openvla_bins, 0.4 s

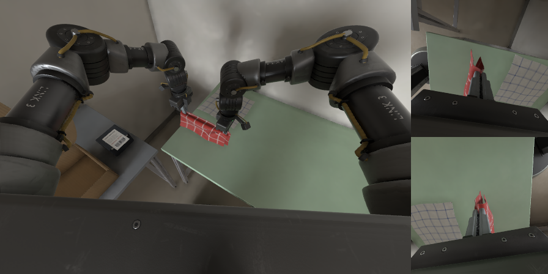R 95 -29 668, 5 47 88, -53 76 -37, 3. L -104 -136 734, 5 47 88, 53 -76 37, 3. Base. Head 3 58. Camera 1514, 0 -53 -85

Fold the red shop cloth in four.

153 118 123 136 132 127 0 153 118 123 135 131 126 0 128 128 128 128 128
